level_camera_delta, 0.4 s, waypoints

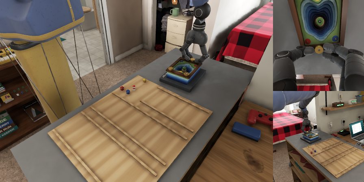R 301 500 879, 0 100 0, -68 0 73, 24, tips 0 -24 159, 15 23 160, -15 22 160. Camera 1438, -2 63 78, 100 4 0

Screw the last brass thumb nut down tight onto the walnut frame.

R500499502500398499499t500500500i500500500m500500500
